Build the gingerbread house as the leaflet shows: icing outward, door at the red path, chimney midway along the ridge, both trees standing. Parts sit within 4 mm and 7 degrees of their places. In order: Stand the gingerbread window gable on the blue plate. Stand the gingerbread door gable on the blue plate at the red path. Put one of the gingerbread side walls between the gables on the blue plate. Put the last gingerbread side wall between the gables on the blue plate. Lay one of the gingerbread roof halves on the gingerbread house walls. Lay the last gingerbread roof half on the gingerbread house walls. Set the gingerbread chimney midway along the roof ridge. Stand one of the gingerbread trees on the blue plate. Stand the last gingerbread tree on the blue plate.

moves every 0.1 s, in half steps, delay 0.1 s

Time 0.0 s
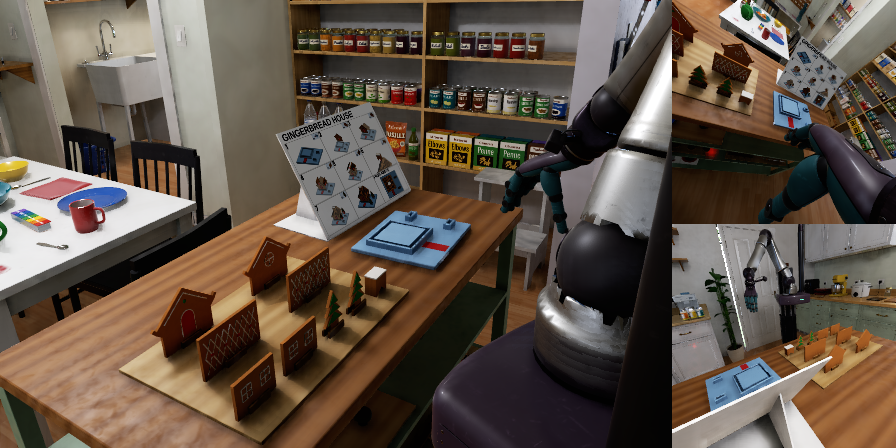C524 R582600472500600500445500584096t515488623i521606624m504606625r487607622l472604602e597488386

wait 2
Ri501500500r500489501l500498501
Ri502500500m501500500r500458494l502476507
Ri502500500m502500500r502437467l506446496
Rm502500500r503451448l507440468
Rl505463455
Rl501490466
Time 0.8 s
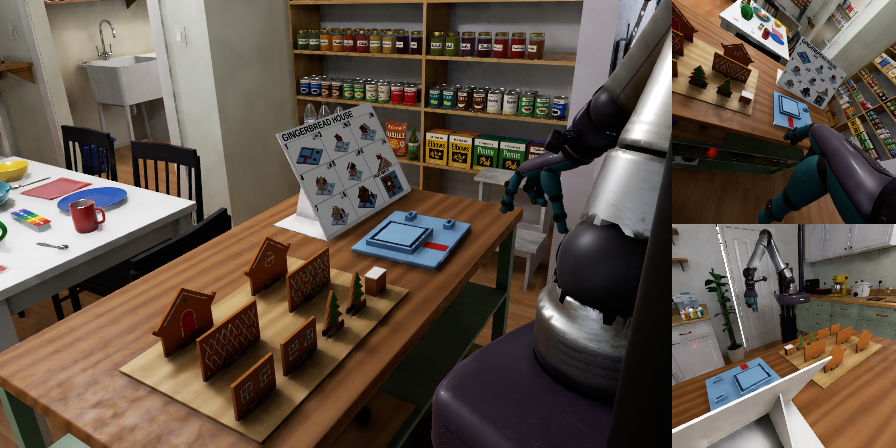C524 R582600472500600500445500584096t515488623i523605624m506606625r490540580l478541585e597488386

R499500499l500500486
Rr500500495l500501494
B502497502
R501498499r500500498 B506490508
Rr500500499 B511480517
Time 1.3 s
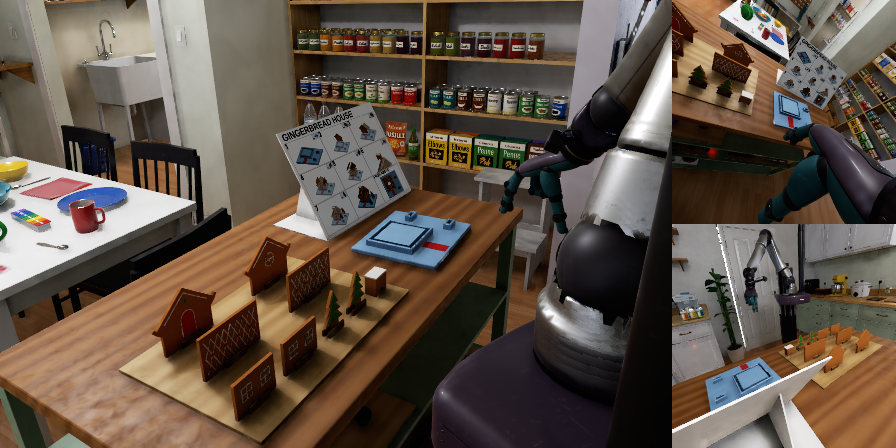C524 R582600472500600500445500584096t515488623i523606624m506606625r490540567l479539560e597488388

B518469526
B523460534
B528453540
B532448545
B535444548
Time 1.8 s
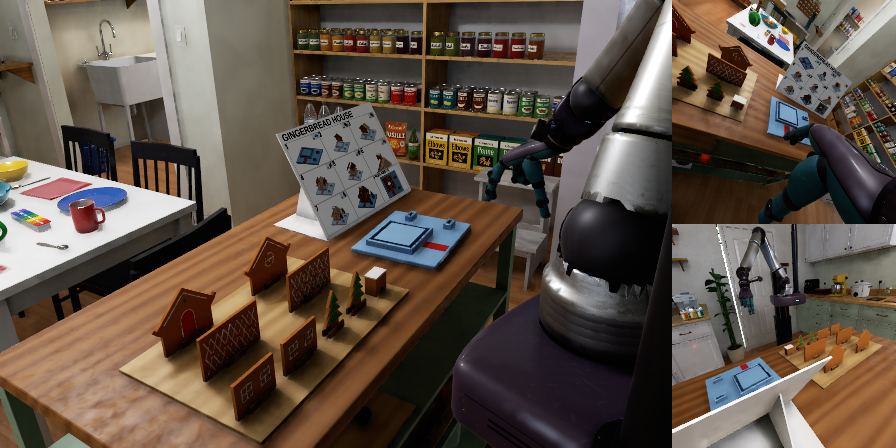C524 R578600492500600500436500577096t515488623i523606624m506606625r490540566l479539560e603488413

B535442550
B535442550
B534444548
B532447545
B529453541
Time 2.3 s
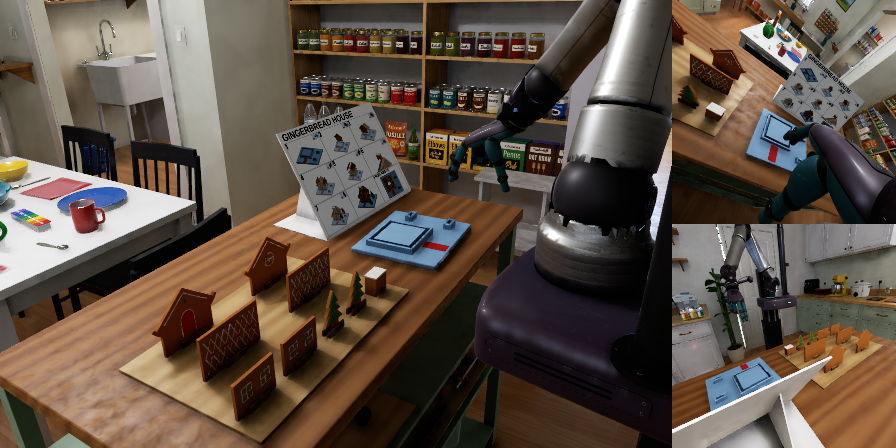C524 R567600524500600500423500564096t515488623i523606624m506606625r490540566l479539560e605488450

B524460535
B519468527
B513477519
B507488511
hold
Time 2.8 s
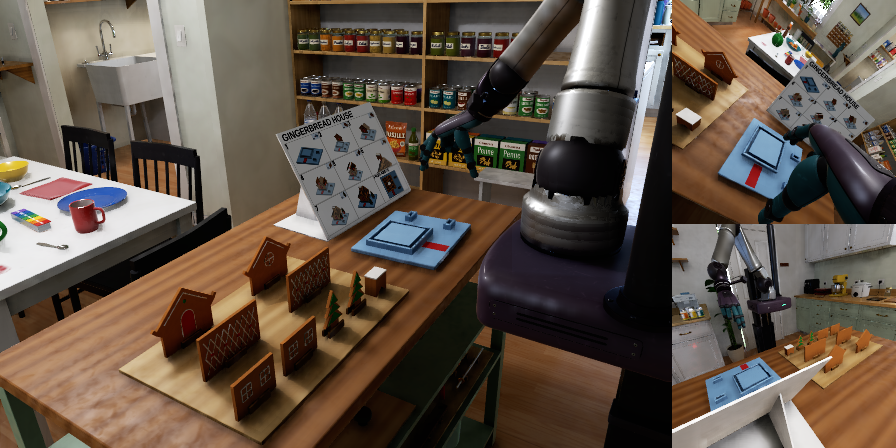C524 R557600541500600500417500556096t515488623i523606624m506606625r490540566l479539560e603488468

hold
hold
hold
hold
hold
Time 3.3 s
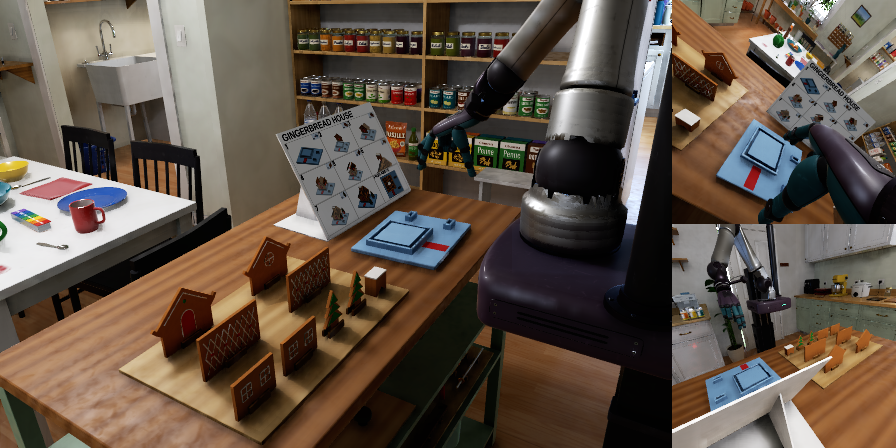C524 R557600541500600500417500556096t515488623i523606624m506606625r490540566l479539560e603488468

hold
R477502493499500501500t500505501i500493501m500494500
R452504487497500503500t500512501i500485501m500488500
R421506481495500503500t500513501i501486501m500488500
R401508476495500503500t500513500i501489500m500488500
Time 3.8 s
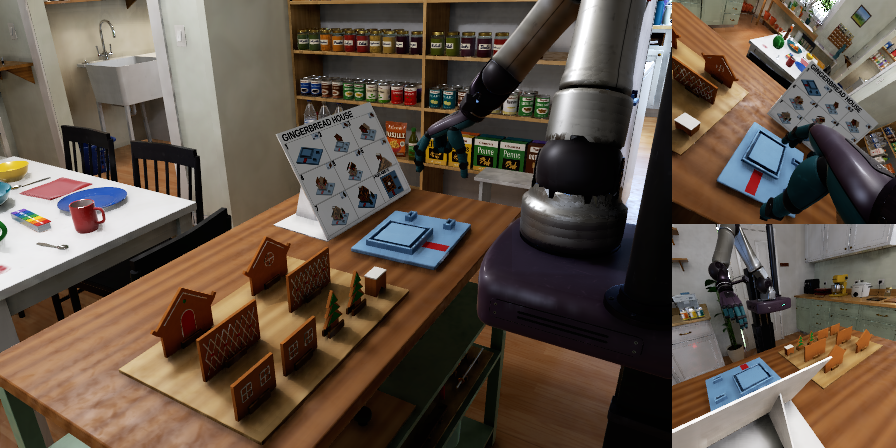C524 R551600540499600499417500556080t515499624i523592626m506595625r490540566l479539560e602488469

R384510472493500505500t500512500i500489500m500488500
R372512469493500505500t500513500i500489500m500488500
R368512468492500506500t500513500i500489500m500488500
R365512468492500506500t500511500i500489500m500488500
R365512468492500506500t500509500i500494500m500493500
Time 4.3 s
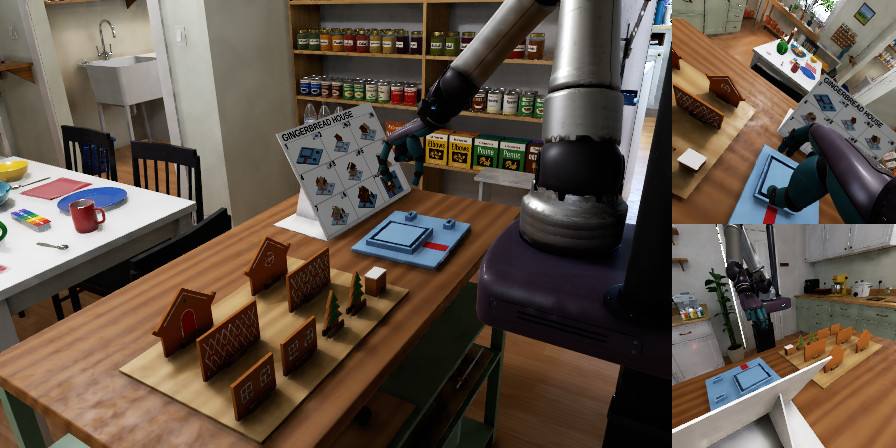C524 R526603534496600493417500556043t515518624i524575626m506576625r490540566l479539560e591489476

R365516468492500506500t500502500i500496500m500495500
R366520467492500506500t500503500m500497500
R366524467492500506500i500496499m500497499
R368530468492500506500t501512497i499493498m500494498r500501498l500501498
R369534467492500506500t500501500i500501500m500499500r500501500l501500500
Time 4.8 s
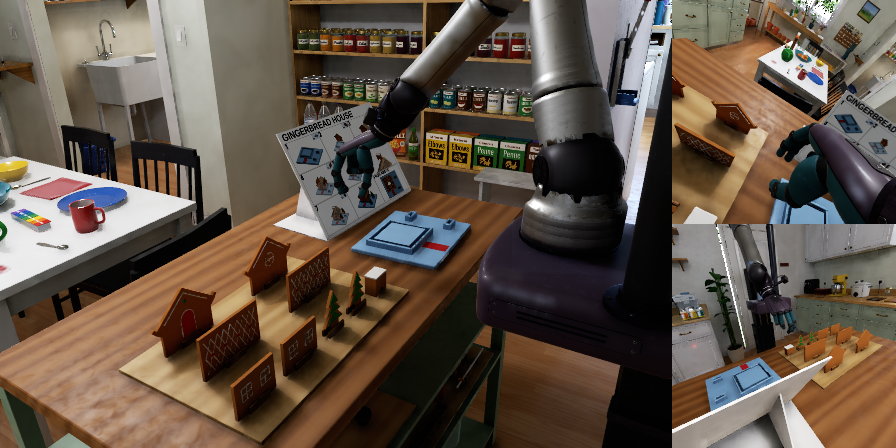C524 R499607528492599487417501555028t515525624i524567625m506569624r490540566l478539559e576493483

R369536467493500507500i500503501
R369536467493500507500r500500501l500500501
R371536468493500507500
R375536469492500506500m500501500
R388532473493500505500
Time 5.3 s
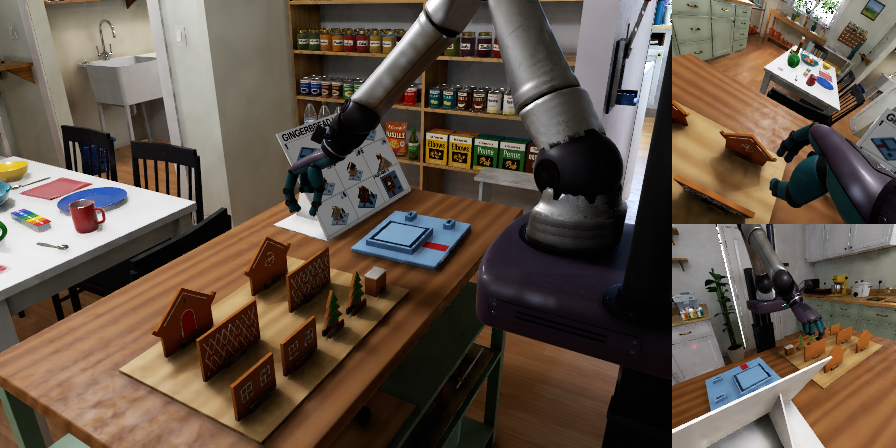C524 R473614522488598481417500555031t515524624i524570626m506570625r490541566l479539560e557502488

R405528477496500504500
R430520483496500504500
R452514487
R473506492
R488502495
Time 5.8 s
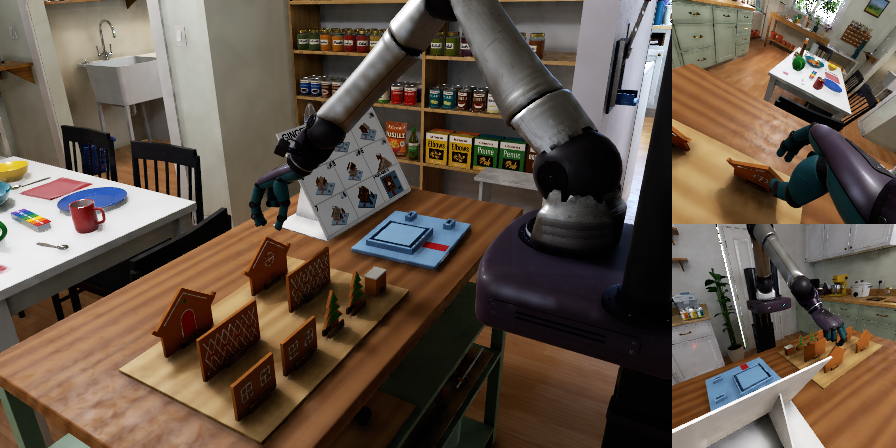C524 R458619519486597478417500555032t515523624i524570626m506571625r490541566l479539560e546507489

hold
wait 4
R504498498
hold
R504496498
hold
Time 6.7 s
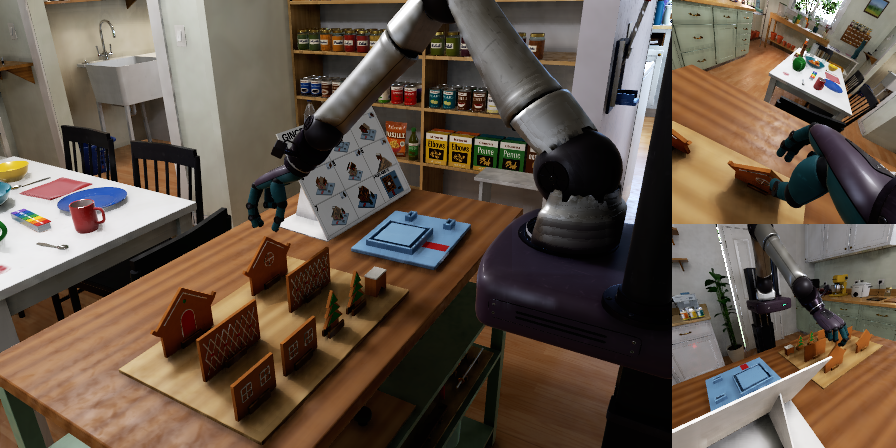C524 R458619519486597478417500555032t515523624i524570626m506571625r490541566l479539560e546508489

hold
hold
R500514497t500505500i500494500m500495500
R495530493500498500500
R492548491t500505500i500494500m500495500
R491556489t500505500i500494500m500495500
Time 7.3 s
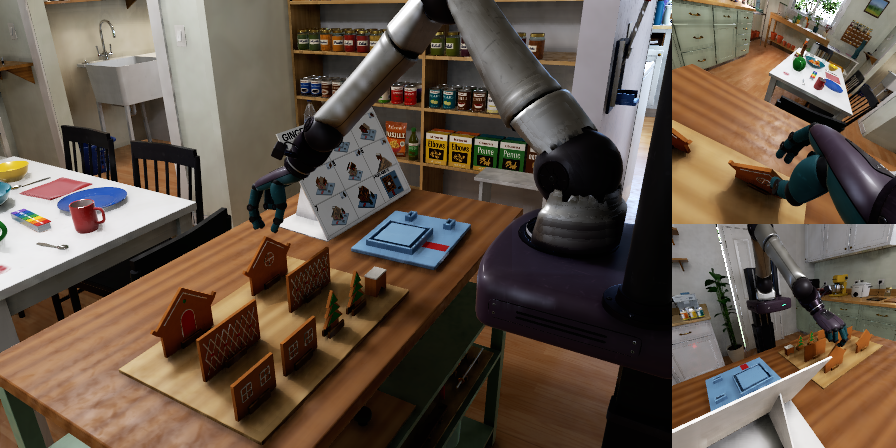C524 R458621518486597478416500555023t515528624i524565626m506566625r490541566l479539560e545510491

R494550489t500504500i500494500m500495500
R496540489t500504500i500494500m500495500
R498522493t500505500i500494500m500495500
Rt500505500i500493500m500495500
Rt500505500i500493499m500495500
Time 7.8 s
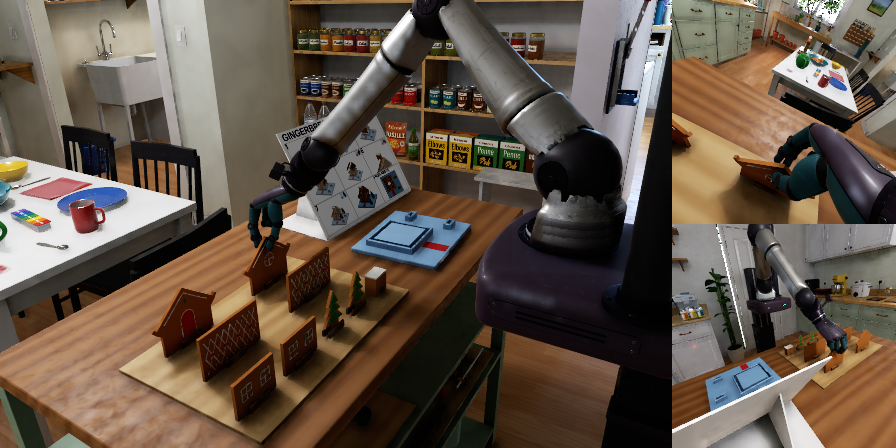C524 R456630516486597478416500554008t515534625i524556626m506559625r490541566l479539560e544515495

Rt500501500i500497499m500495500
Rt500500499m500495500
Rt500505499i499497499m500500499
Rt500510498i499495499m500499499r500500499l500500499
Rt501514496i498493498m500497498r500500497l501500497
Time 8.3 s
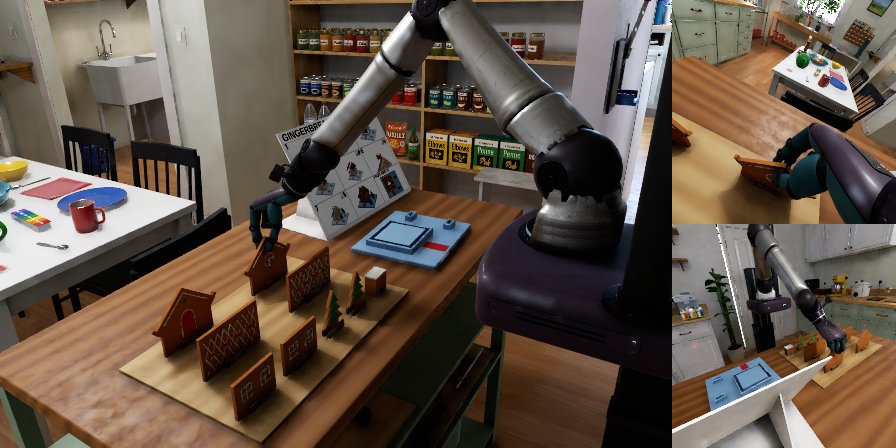C524 R456630516486597478416500555004t515535625i524554626m506554625r490541566l479539560e544515495

Rt501514495i498492497m500495497
Rt501513496r500500497l501500497
Rt501512496r499499498
Ri498494498
Rm499496498r500499499
Rr500499498
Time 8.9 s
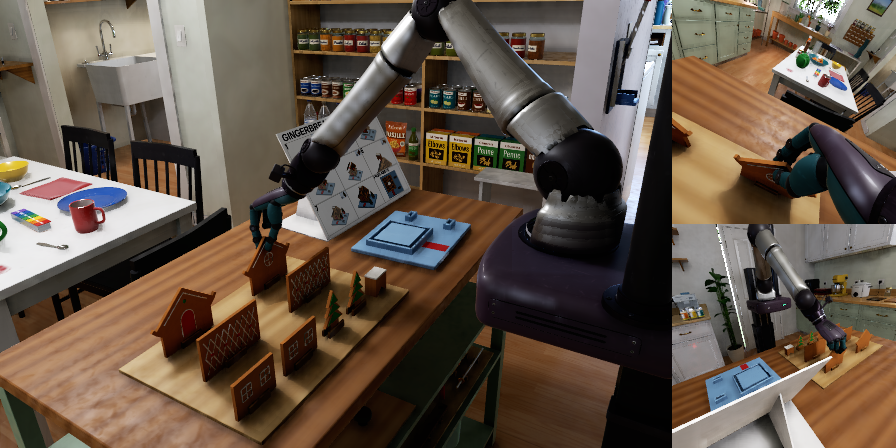C524 R456630516486597478416500555002t515537625i524554626m506554625r490539562l479539556e544515495

hold
Rr500499498
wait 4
R503486500501502501500
R506472502501504501500
R512458505501512501500
R519454512500520500500
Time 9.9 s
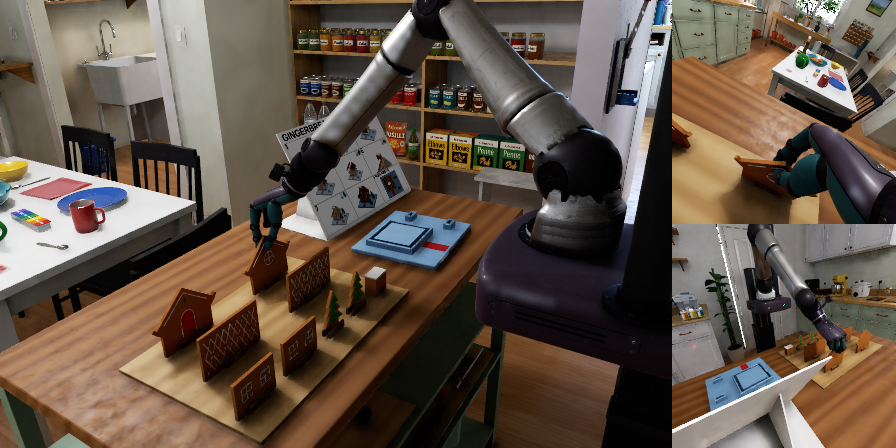C524 R456628517485597479417499556002t515537624i524554626m506554625r490538560l479539555e545513493

R529460518500534500500
R537468525500544500500
R541476529501554499500
R546482533501560499500
R550486534501564499500
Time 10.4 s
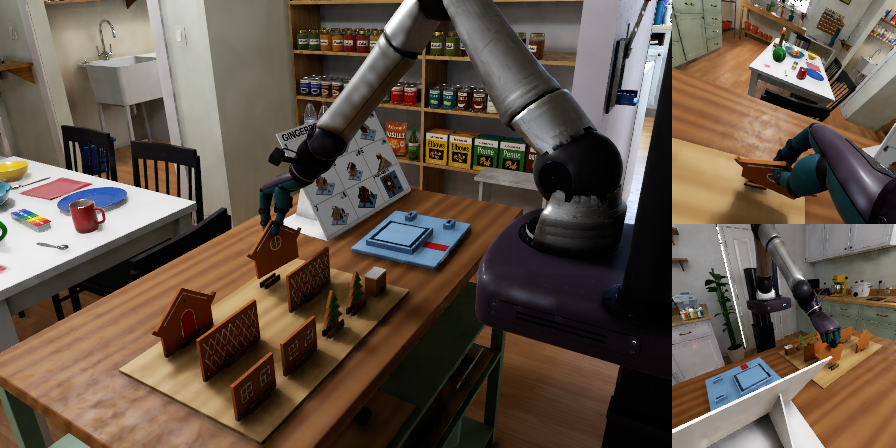C524 R462622521481597483434500575002t515537624i524554626m506554625r490538560l479539555e541504481

R552486535501564499500
R552488535503564497500
R549486535503564497500
R547484534503564497500
R546480535503564500500
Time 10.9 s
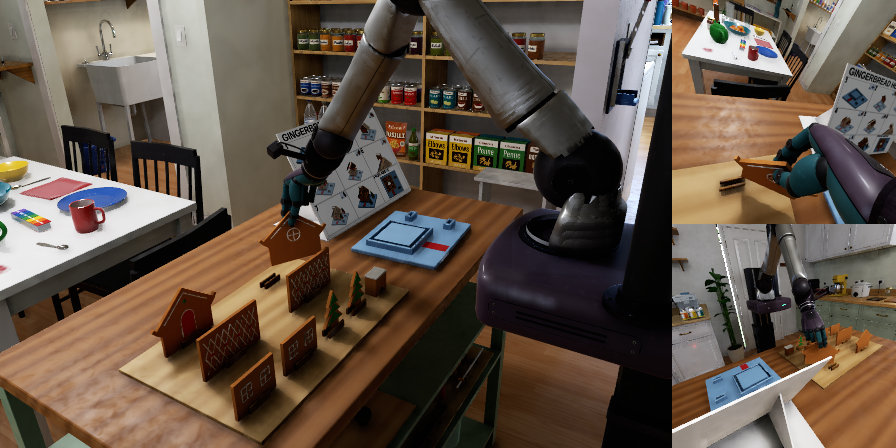C524 R472620528477597492472501596002t515537624i524554626m506554625r490538560l479539555e523505454

R545476537503564500500
R545476537503564500500
R545478537503564497500
R546480535503564497500
R548484537501566496500
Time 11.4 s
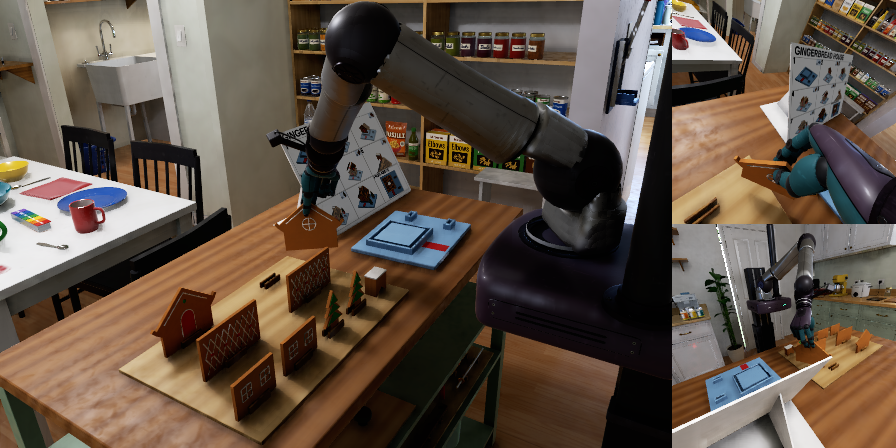C524 R481617536477597503515500599002t515537624i524554626m506554625r490538560l479539555e504528428

R548486537501566499500
R549490538500566497500
R550492537500566497500
R552494538500566497500
R552498538499566499500e481572542
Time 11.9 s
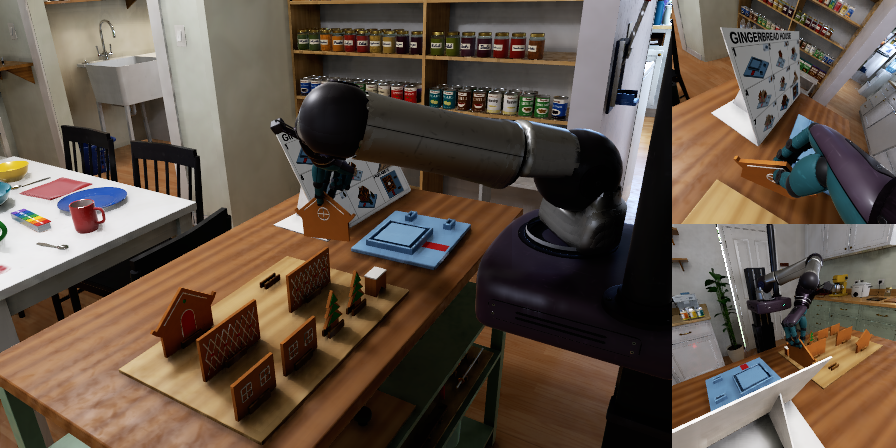C524 R490615543482598513557500582002t515537624i524554626m506555625r490538560l479539555e498547427

R549500538500564500500
R549502538499564499500
R549502538499564499500
R551500539499564499500
R551500539499564499500
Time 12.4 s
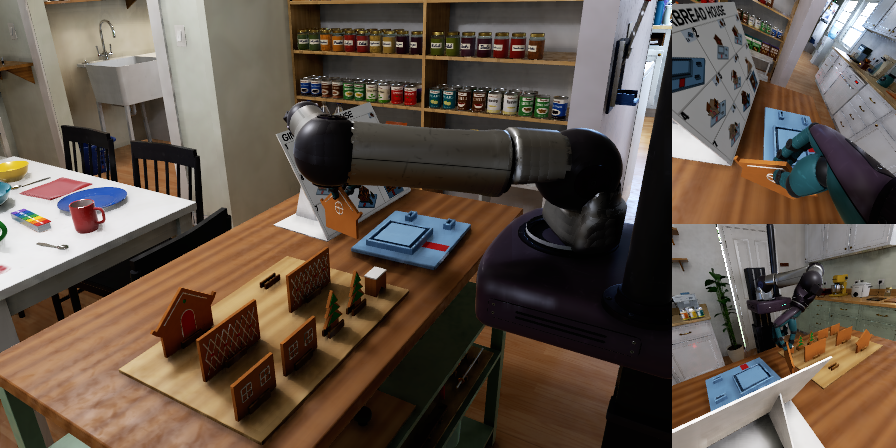C524 R499615551490598518587500550002t515537624i524554626m506555625r490538560l479539555e496557439

R551500539499564499500
R551502539497564500500e513522600
R551502539499564501500e518524604
R551502539499564501500
R549500538499564501500
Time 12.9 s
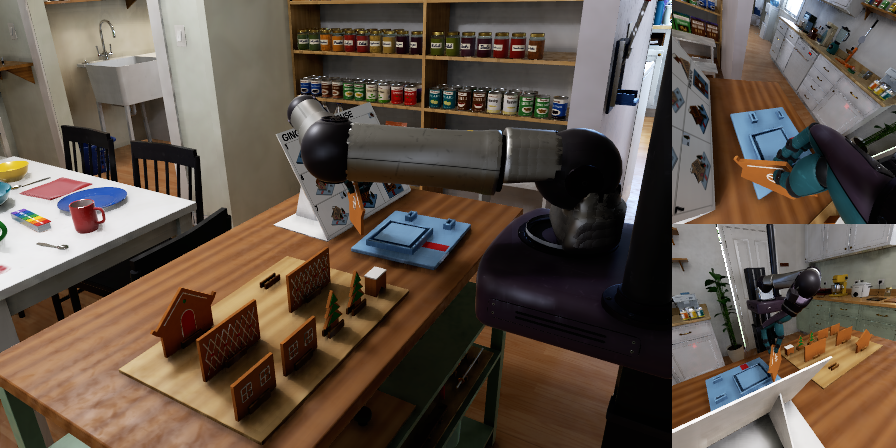C524 R509616558499598520600500508002t515537624i524554626m506555625r490538560l479539555e498561458

R549502538497564500500
R549502538497564500500
R546506535497560500500
R542512532499554501500
R534518525499542501500
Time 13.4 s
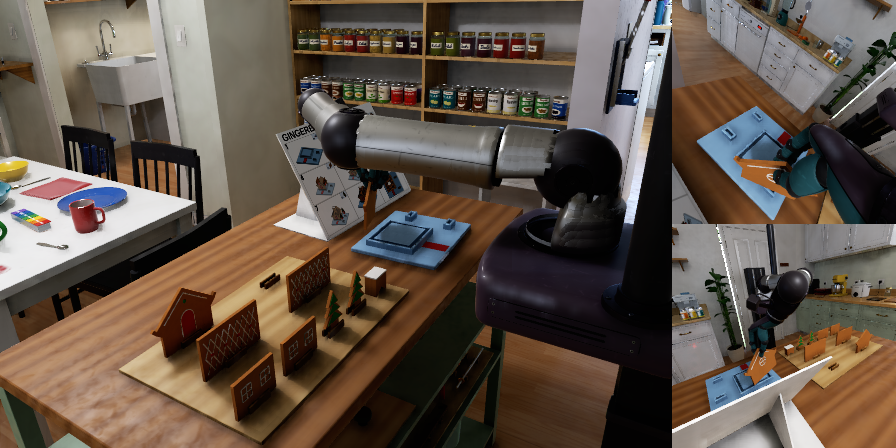C524 R518616566507598518594499465002t515537624i524554626m506555625r490538560l479539555e507562479

R527522518499530501500
R515522510500518500500
R509518505500510500500
R504512501
hold
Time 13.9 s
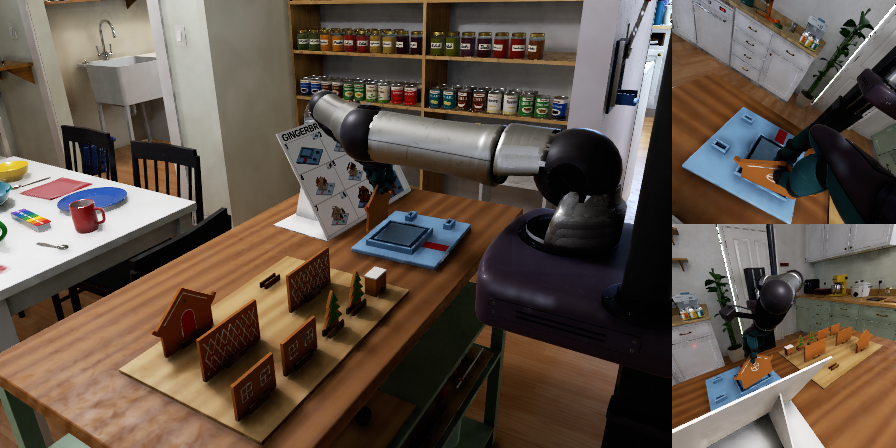C524 R522621569510598516586499449002t515537624i524554626m506555625r490538560l479539555e512564487

hold
hold
hold
R503502500500502497500
R506504500500504494500
R507504501501506493500
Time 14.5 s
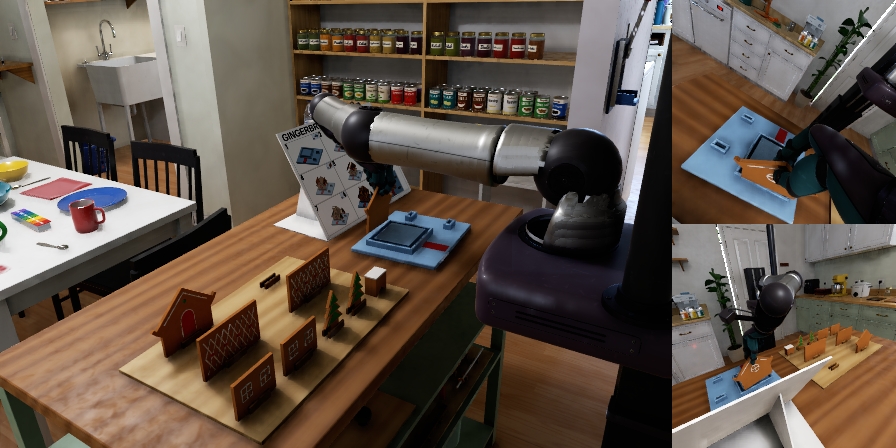C524 R523622569511598515586498448002t515537624i524554626m506555625r490538560l479539555e513565488

R507504501501506493500
hold
hold
hold
hold
hold
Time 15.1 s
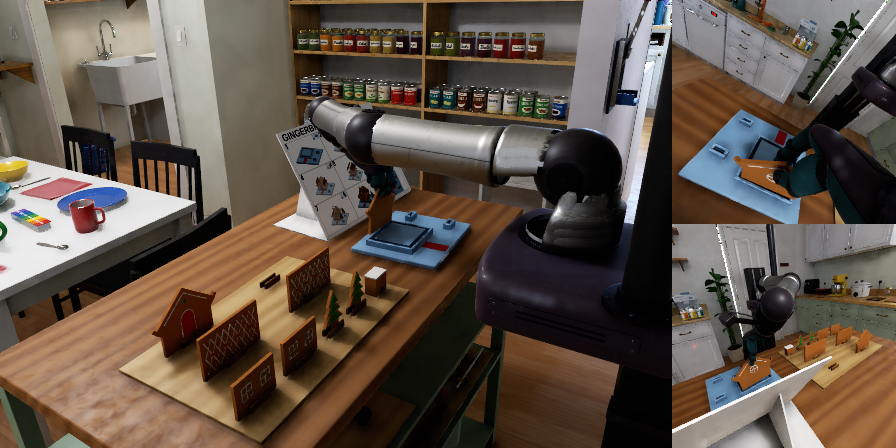C524 R523622569515598515584496446002t515537624i524554626m506555625r490538560l479539555e514566489

R501500499501500499500
hold
R501502499
R503504500
R503508500
R504510501
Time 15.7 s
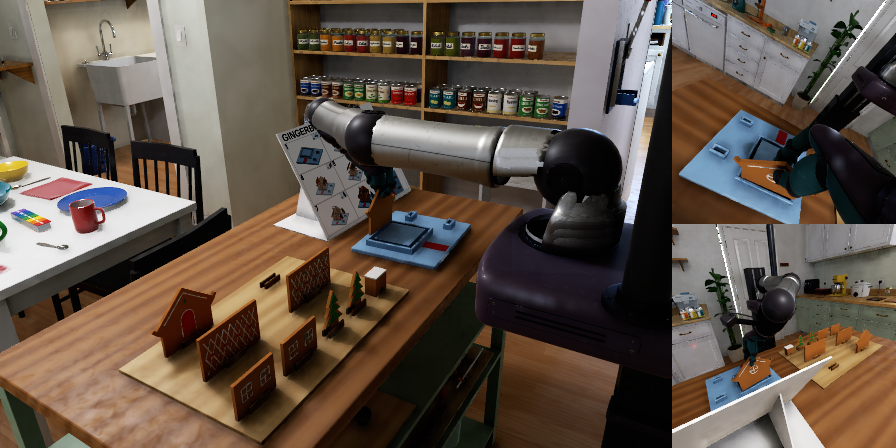C524 R523623570516597516584495446002t515537624i524554626m506555625r490538560l479539555e514567489

R504508501
R506506502
R506504502
R501506499503500500500
R500506494505500497500
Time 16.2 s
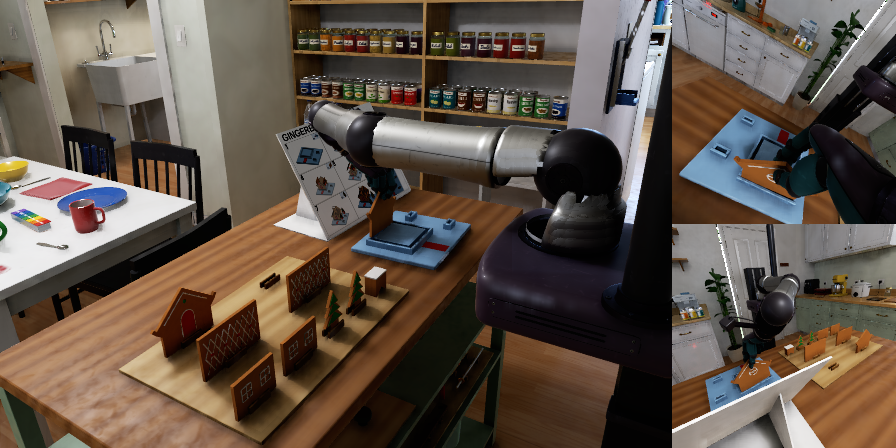C524 R524625570516597516584495446002t515537624i524554626m506555625r490538560l479539555e514568490

R496506489507500495500
R498506490508500494500
hold
hold
hold
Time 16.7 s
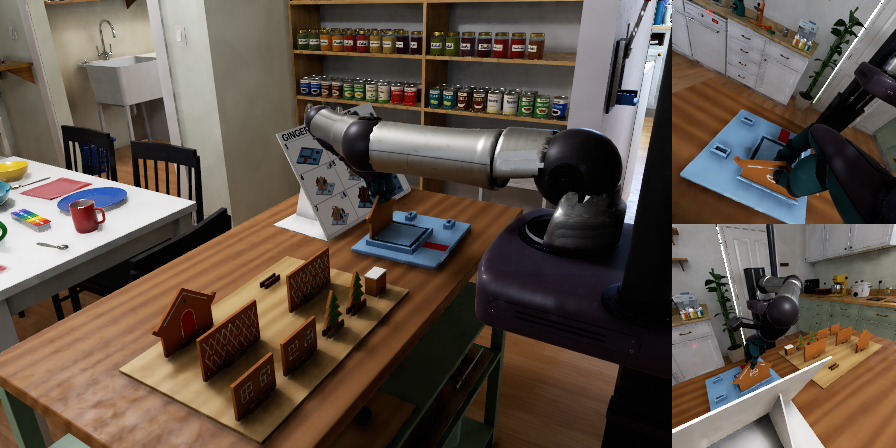C524 R523626569518596520584495446002t515537624i524554626m506555625r490538560l479539555e512569487

R503498497
hold
hold
R500502497
R500506497503500500500
R500510494
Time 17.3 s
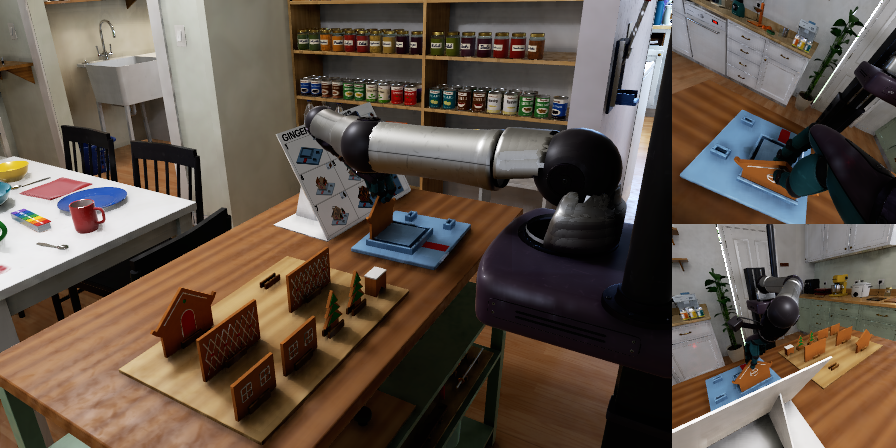C524 R523626569519596520584495446002t515537624i524554626m506555625r490538560l479539555e512569487

R500512494e497516492
R500510494503500500500
R501508496
hold
R503502497
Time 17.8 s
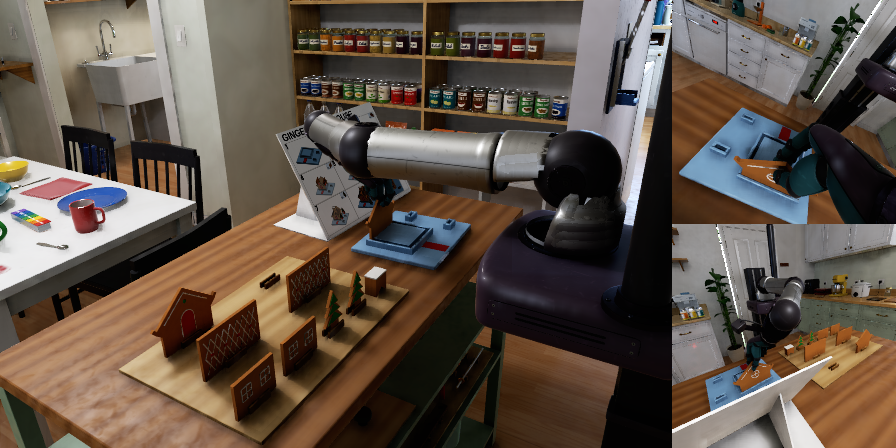C524 R523628568519596522584496446002t515537624i524554626m506555625r490538560l479539555e511571485

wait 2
Rt501506498i499497499m500498499
Rt499500500i500499500m500499500
Rt500498500i500502500m500502500
Rt500496500i500504500m500504500
Rt500495500i500512500m500507500r500500502l500500501
Rt500497500i500507499m500505500l500500502
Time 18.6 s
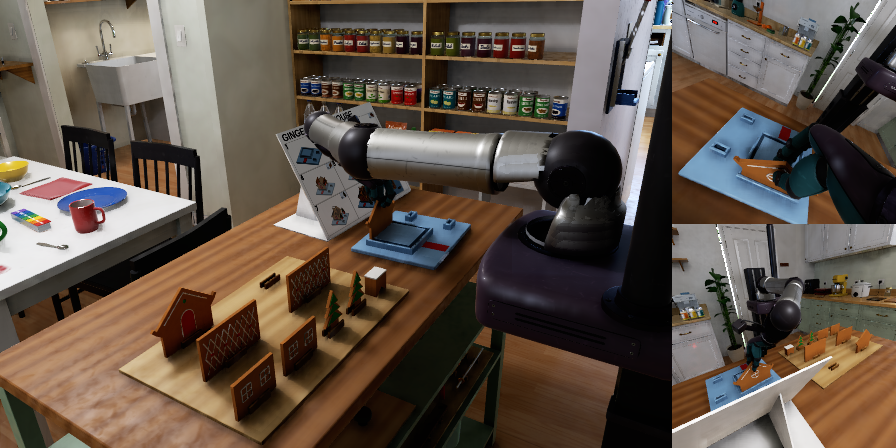C524 R523629568519596522584496446009t515533625i524557626m506558625r490538560l479539555e511572485

Rt500499500i500503499m500502500r500501504
Ri500499499l500500502
Rt500501500i500499500r500501503l500500502
Ri500499500
Rl500500501
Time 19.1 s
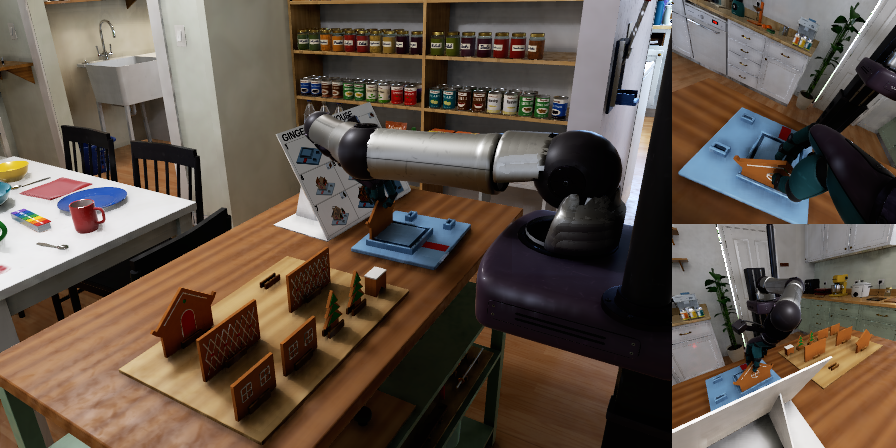C524 R523629568519596522584496446014t515532625i524561625m506561625r490540566l478539559e511572485

Rr500501501
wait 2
R497480492500498500500t500491500i500509500m500509500
R489462485500496500500
R479448473500488500500
R469446462499478501500
R457454449497464500500
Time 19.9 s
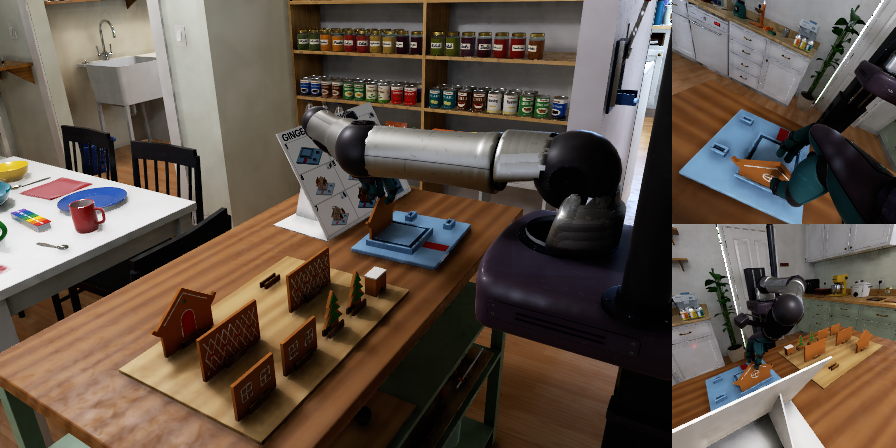C524 R521623566518596523586496449031t515524625i524570625m506570625r490540566l478539559e507568479

R448464438496454502500
R441476431496444502500e450488375
R439484427494440500500e457494371
R437490426494436500500e465494368
R435490426494436500500e475490368
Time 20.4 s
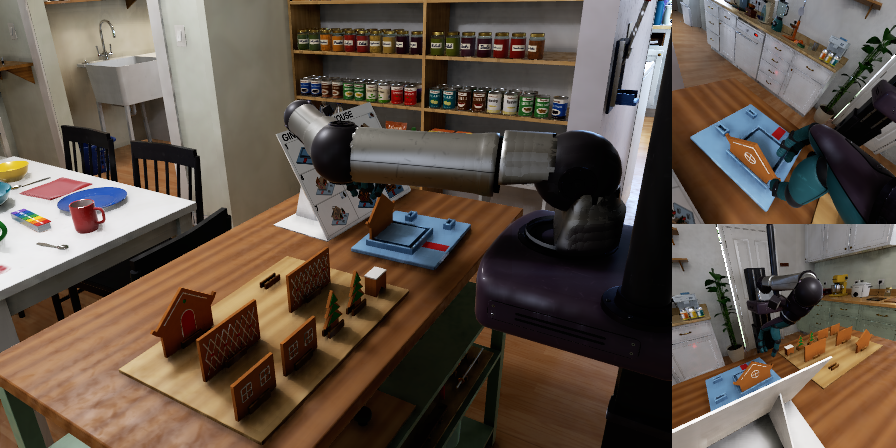C524 R509618554509597525598496481032t515523625i524570625m506570625r490540566l478539559e498565456

R435492426494434500500e483486375
R435492426494434500500e490486382
R435492426493434499500e497484385
R435492426493436499500
R433492428494436498500
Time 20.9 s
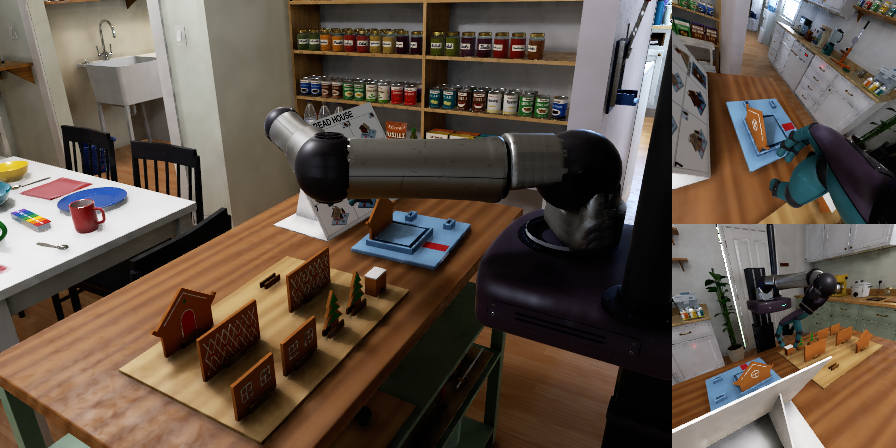C524 R495616539498598522597497526032t515523625i524570625m506570625r490540566l478539559e495561432

R435492429494436498500
R435490429494434498500
R435490429494434498500e522472412
R433492428494434498500
R433494428497434497500
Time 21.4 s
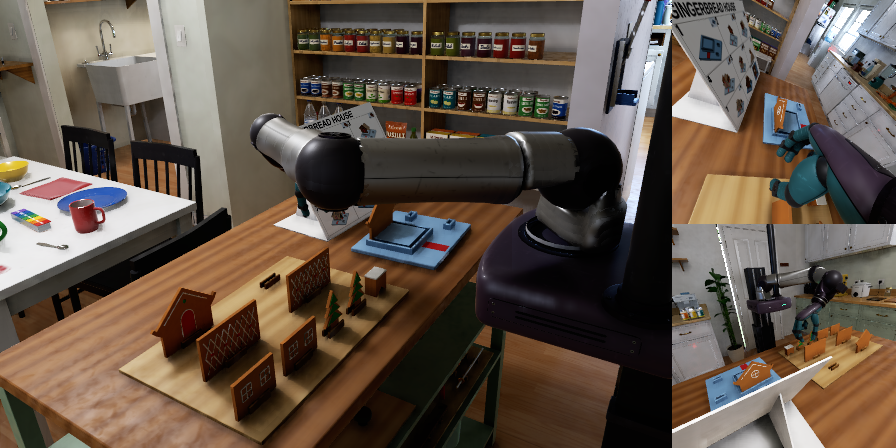C524 R481615525491599515576497565032t515523625i524570625m506570625r490540566l478539559e499556413

R433496428496434496500
R433498428496436496500
R433502428496436496500
R432504429498436496500e527466454
R432506429498434496500e526466462
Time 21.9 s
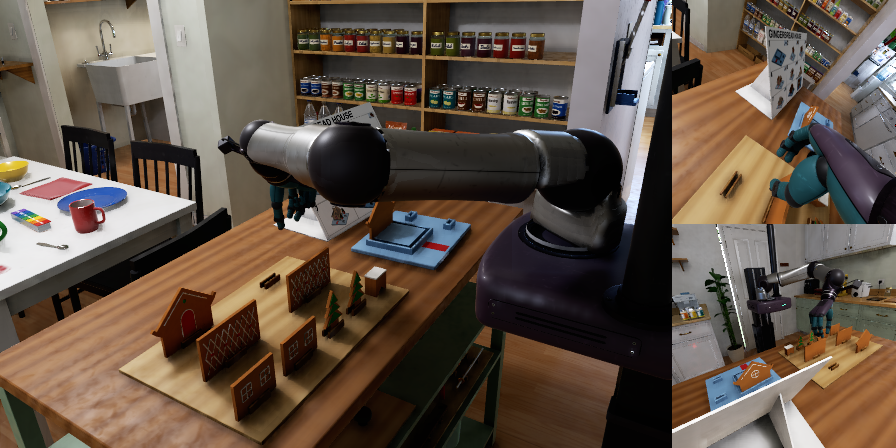C524 R467615510489599507540498592032t515523625i524570625m506570625r490540566l478539559e504548402

R433506428498434496500e526462467
R430504428498434496500e524458476
R432506426500434494500e522456485
R430506428500434494500e519454493
R430506428500434494500e518452500
